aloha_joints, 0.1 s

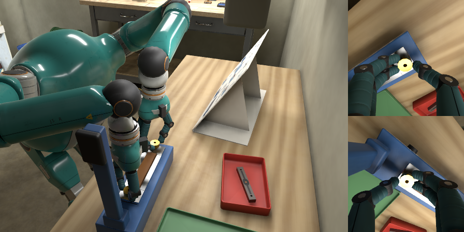R joints 125 81 -77 97 106 -97 -100, 530 -273 93, -1 0 -100, -83 55 1, 22, tips 0 -21 145, 12 18 147, -12 19 147. L joints 153 28 -101 78 -54 79 144, 479 -98 93, 0 1 -100, 34 94 1, 21, tips 0 20 146, 12 -19 147, -12 -19 147. Torso joints 325. Base. Camera 850 -608 588, -44 71 -55, 85 53 2
[2.671, 0.483, -1.765, 1.354, -0.934, 1.384, 2.505, 0.17, 0.000, 0.020, 0.146, 0.012, -0.019, 0.147, -0.012, -0.019, 0.147, 2.188, 1.406, -1.336, 1.701, 1.848, -1.701, -1.751, 0.18, 0.000, -0.021, 0.145, 0.012, 0.018, 0.147, -0.012, 0.019, 0.147, 0.325, 0.000, 0.000, 0.000]

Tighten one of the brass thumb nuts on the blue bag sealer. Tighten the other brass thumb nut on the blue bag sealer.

[2.658, 0.485, -1.746, 1.354, -0.952, 1.395, 2.412, 0.04, 0.000, 0.015, 0.144, 0.012, -0.016, 0.145, -0.012, -0.015, 0.145, 2.205, 1.414, -1.359, 1.706, 1.855, -1.684, -1.652, 0.04, 0.000, -0.018, 0.146, 0.012, 0.016, 0.147, -0.012, 0.016, 0.147, 0.325, 0.000, 0.000, 0.000]
